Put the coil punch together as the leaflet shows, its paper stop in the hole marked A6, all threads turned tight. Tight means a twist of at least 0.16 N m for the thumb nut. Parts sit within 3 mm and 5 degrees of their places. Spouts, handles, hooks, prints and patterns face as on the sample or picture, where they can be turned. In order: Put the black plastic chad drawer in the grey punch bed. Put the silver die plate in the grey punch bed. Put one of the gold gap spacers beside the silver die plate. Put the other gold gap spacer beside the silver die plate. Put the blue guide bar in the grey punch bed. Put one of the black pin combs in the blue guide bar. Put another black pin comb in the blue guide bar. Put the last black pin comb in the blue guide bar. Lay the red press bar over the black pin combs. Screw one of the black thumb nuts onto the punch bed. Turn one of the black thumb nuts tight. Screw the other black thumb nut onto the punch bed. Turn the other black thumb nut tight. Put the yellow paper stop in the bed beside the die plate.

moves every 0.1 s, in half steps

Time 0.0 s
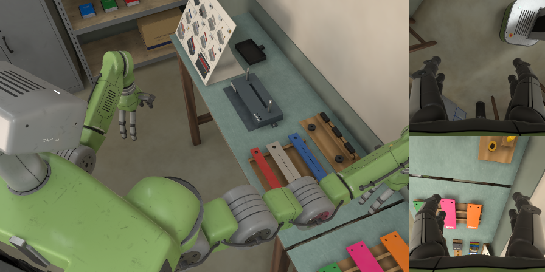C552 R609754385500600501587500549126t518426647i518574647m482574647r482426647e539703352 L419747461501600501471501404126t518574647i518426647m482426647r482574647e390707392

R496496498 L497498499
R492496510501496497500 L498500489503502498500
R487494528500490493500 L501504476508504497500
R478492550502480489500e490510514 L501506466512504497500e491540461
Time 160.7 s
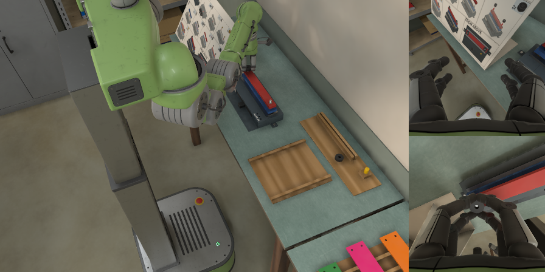C552 R520766543500600500490500401000t519494645i518506645m482507646r482493646e494710471 L464767539525562575595500468101t518559646i518442647m482442646r482559647e378724521

R498498498500608500500t500499501i500500499m500499500r500501500
R498498498500608500500i500501501
R498498498500608500500t500499501m500499500r500499500
R498500498500606500500m500500499
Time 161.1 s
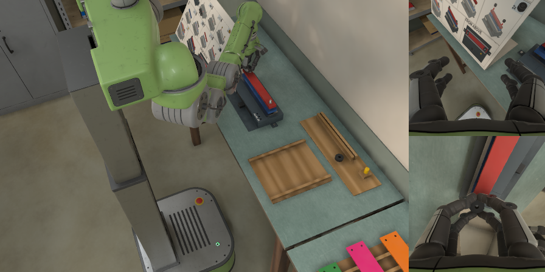C552 R520766543500600500423500436000t519493646i518507646m482508646r482493646e494712471 L464767539525562575595500468101t518559646i518442647m482442646r482559647e378724521

R498500498500606500500t499498500i500501500m500501500
R498500498500608500500
R498500498500608500500
R500498498500608500500
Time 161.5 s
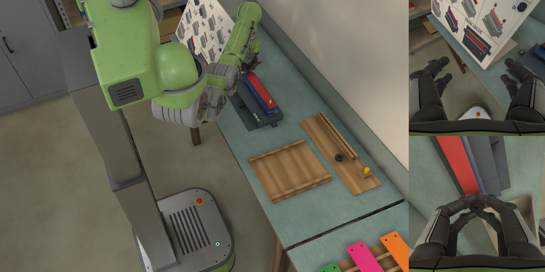C552 R520766543500600500400500507000t519492646i518507646m482508646r482492646e494714471 L464767539525562575595500468101t518559646i518442647m482442646r482559647e378724521

R500498498500608500500
R500498498500608500500i500501500m500499500
R498498498500608500500r500501500
R498498498500608500500
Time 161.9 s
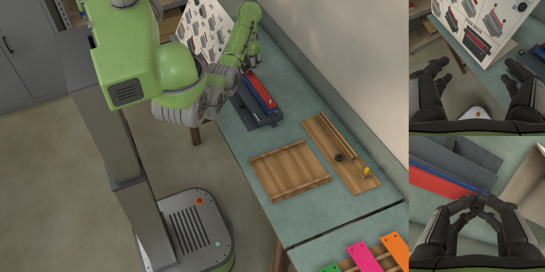C552 R520766543500600500433500575000t519492646i518507645m482508646r482493646e494715471 L464767539525562575595500468101t518559646i518442647m482442646r482559647e378724521

R498498498500608500500
R499500496500608500500
R499500496500606500500
R499498496500588500500r500499500
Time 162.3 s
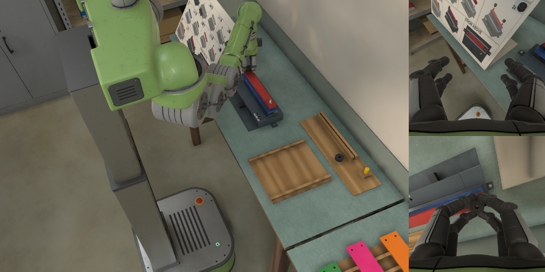C552 R520766543500600500503500600000t519492646i518507645m482508646r482493646e494715471 L464767539525562575595500468101t518559646i518442647m482442646r482559647e378724521

R498498498500568500500
R498498498500538500500
hold
Ri500499500r500501500
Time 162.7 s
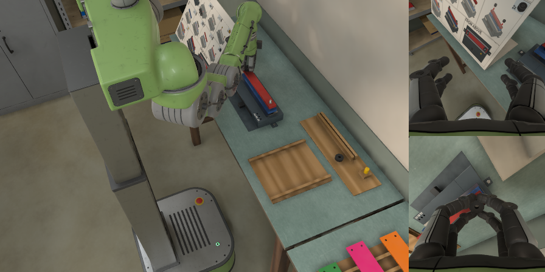C552 R520766543500600499526501597000t519492646i518507645m482508646r482492646e494715472 L464767539525562575595500468101t518559646i518442647m482442646r482559647e378724521

Rt500501500
hold
R499498496502494500500t500498500i500502500m500501500r500499500
R498500498502484500500t499494501i500506501m500506501r500494501
R498500498500464500500t499491501i500509501m500509501r500491501
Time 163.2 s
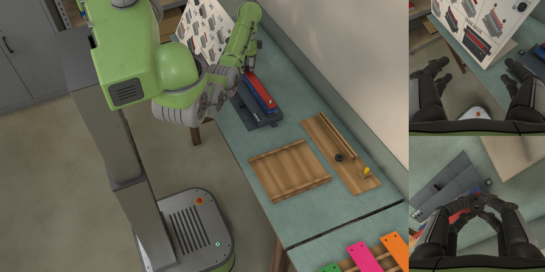C552 R520766543500600500521500598002t519491646i518508646m482508646r482492646e494716471 L464767539525562575595500468101t518559646i518442647m482442646r482559647e378724521

R498498498500442500500i500509501m500510501r500491501
R498498498500416500500t500494500i500507500m500508500r500494500
R500498498500398500500t500498500i500503500m500504500
R500498498500388500500i500501500m500501500r500499500
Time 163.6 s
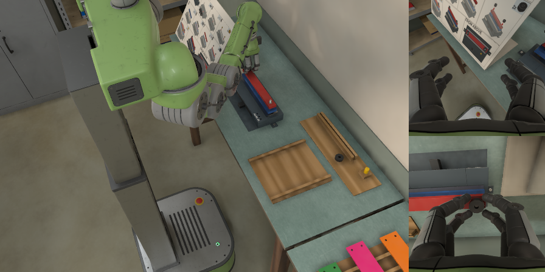C552 R520766543500600500457500590019t518482647i518517646m482518646r482483647e494715471 L464767539525562575595500468101t518559646i518442647m482442646r482559647e378724521

R499498496500386500500t500501500m500499500
R499498496500386500500
R499498496500386500500
R498498498500386500500
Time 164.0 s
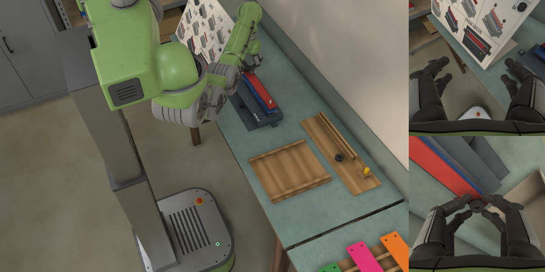C552 R520766543500600500405500530018t518483646i518517646m482517646r482483647e494714471 L464767539525562575595500468101t518559646i518442647m482442646r482559647e378724521

R498498498502386500500
R498498498502386500500
R499498496500386500500
R498498498500386498500
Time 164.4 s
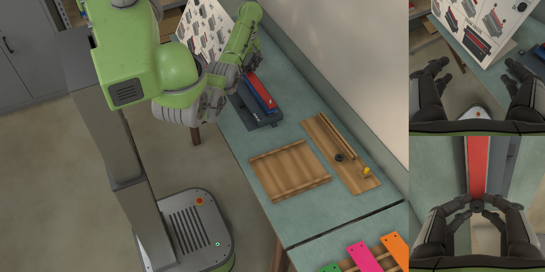C552 R520766543499600500408499460018t518483646i518517646m482517646r482483647e494712471 L464767539525562575595500468101t518559646i518442647m482442646r482559647e378724521

R498498498500386498500
R498498498500386500500
R498498498500386500500
R500498498500386500500
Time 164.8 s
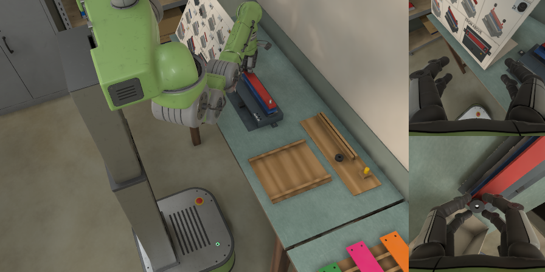C552 R520766543500600500476500403018t518483646i518517646m482517646r482483647e493710471 L464767539525562575595500468101t518559646i518442647m482442646r482559647e378724521

R499498496500386500500
R499498496502386500500
R499498496502386500500
R498496498500386500500
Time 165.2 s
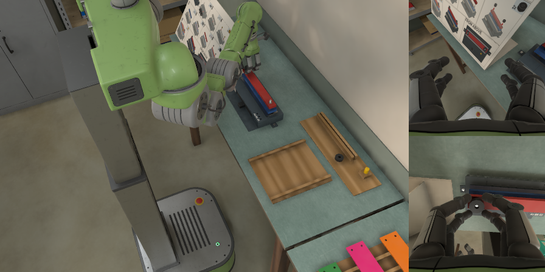C552 R520766543500600500545500411018t518483646i518517646m482517646r482483647e493708470 L464767539525562575595500468101t518559646i518442647m482442646r482559647e378724521

R498498498500386500500
R498498498500386500500
R500498498500390500500
R500498498500408500500
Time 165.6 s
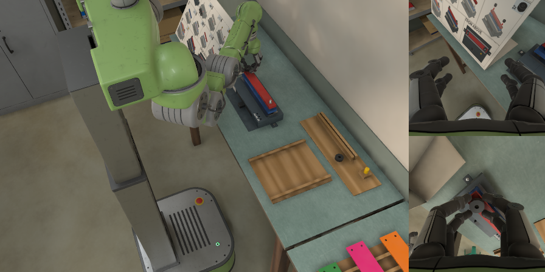C552 R520766543500600499596500471018t518483646i518517646m482517646r482483647e493705471 L464767539525562575595500468101t518559646i518442647m482442646r482559647e378724521

R498498498500432500500
R499498496502462500500
hold
hold
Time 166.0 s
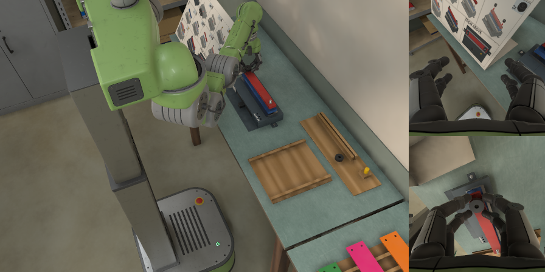C552 R520766543500600500600500503018t518483646i518517646m482517646r482483647e493704470 L464767539525562575595500468101t518559646i518442647m482442646r482559647e378724521

hold
R498498498500504500500t500503500i500498500m500498500r500503500
R498498500500508500500t500505500i500495500m500496500r500505500
R498498498500508500500m500496500r500506500
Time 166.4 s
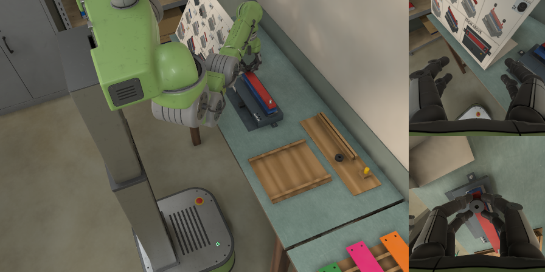C552 R520766543500600500600500500012t518487647i518515647m482515646r482486647e493704471 L464767539525562575595500468101t518559646i518442647m482442646r482559647e378724521

R498498498500506500500t500505500i500495500m500496500r500506500
R499500496500508500500i500496500m500496500
R498498498500510500500t500508497i500489496m500489496r500512495
R499500496500520500500t500513494i500482491m500481491r500519490
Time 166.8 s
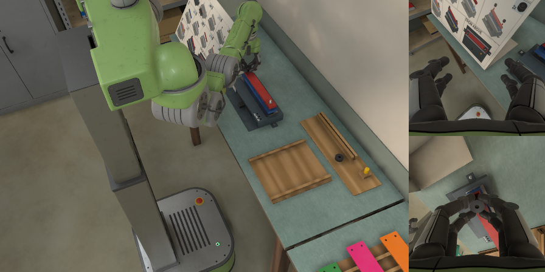C552 R520766543500600500600500493002t518491646i518509646m482511646r482491646e493704471 L464767539525562575595500468101t518559646i518442647m482442646r482559647e378724521

R500498498500532498500t500511494i500485492m500483492r500516491
R500496498500556498500t500509496i500487494r500514493
R498496498500578500500t500506498i500491497m500491497r500510496
R498496498500596500500i500491496m500490496
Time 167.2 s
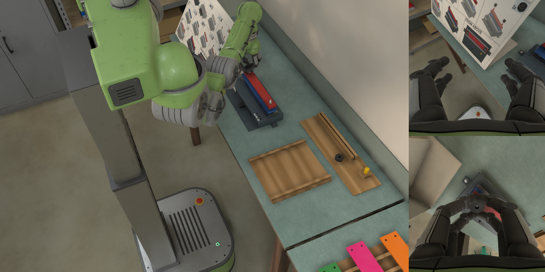C552 R520766543500600500587500451000t519494645i518507645m482508645r482494645e493706471 L464767539525562575595500468101t518559646i518442647m482442646r482559647e378724521

R498496498500604500500t500505498i500492497m500492497r500509497
R498496498500608500500
R498498498500608500500t499504498i500494497m500493497r500507497
R498498498500608498500t499503499i500495498m500495498r500505498
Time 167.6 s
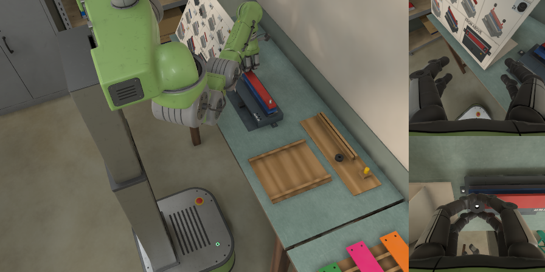C552 R520766543500600500528500404000t519493645i518507645m482508645r482494646e494708471 L464767539525562575595500468101t518559646i518442647m482442646r482559647e378724521

R498496498500608498500t500501499i500497499m500497499r500503498
R498498498500608500500t500501500i500499500m500498500r500502499
R498498498500608500500t499500500m500499500r500501500
R498498498500608500500i500499500
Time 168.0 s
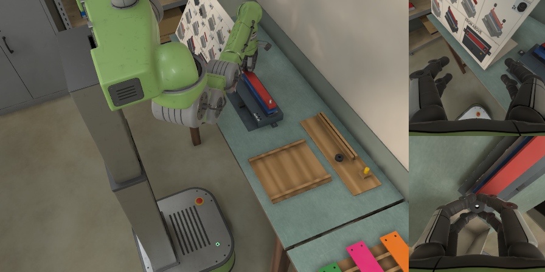C552 R520766543500600500453500412000t519492646i518507646m482509646r482493646e493711471 L464767539525562575595500468101t518559646i518442647m482442646r482559647e378724521

R498498498500608500500i500500501m500499500r500501500
R498498498500608500500t500499500r500499500
R498498498500608500500i500501500
R498498498500608500500m500499500
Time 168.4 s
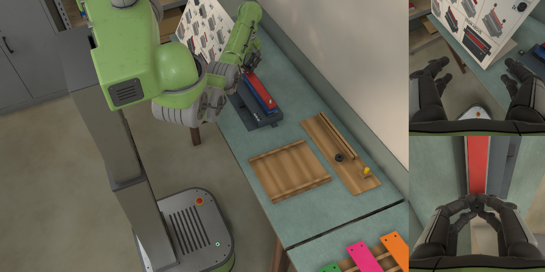C552 R520766543500600500405500469000t519491646i518507646m482509646r482492646e494712471 L464767539525562575595500468101t518559646i518442647m482442646r482559647e378724521

R498498498500608500500
R498498498500608500500m500501500
R498498498500608500500
R498498498500608500500m500500499
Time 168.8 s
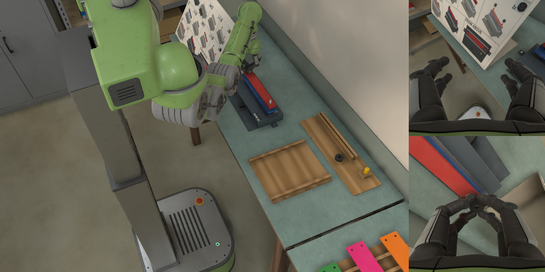C552 R520766543500600500410500545000t519491646i518507646m482509646r482492646e494714471 L464767539525562575595500468101t518559646i518442647m482442646r482559647e378724521

R498498498500608500500t500501500i500501500m500499500r500501500
R498498498500608500500i500499500m500498500r500502500
R498498498500608500500t500502500m500497500r500503499
R498498498500608500500r500502499
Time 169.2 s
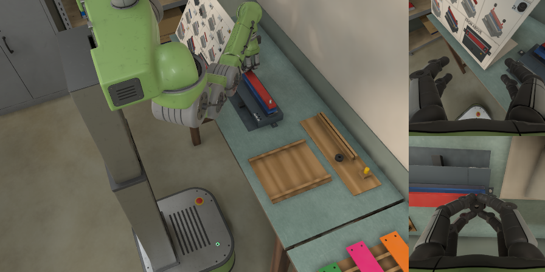C552 R520766543500600500467500594000t519492646i518507646m482508646r482492646e494715471 L464767539525562575595500468101t518559646i518442647m482442646r482559647e378724521

R498498498500604500500t500501500m500499500r500501499
R498500498500588500500i500501500
R498498498500566500500t499500500
R498498498500538500500r500501500
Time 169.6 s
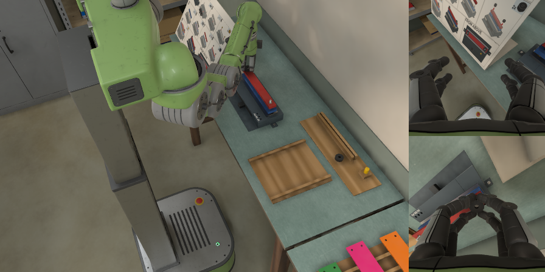C552 R520766543500600500520500598000t519492646i518507646m482508646r482492646e494715472 L464767539525562575595500468101t518559646i518442647m482442646r482559647e378724521

Rm500501500r500501500
Rr500500499
Rr500500499
Rt500499500i500501501r500499500
R498498498500494500500t500496500i500505501m500504501r500496501
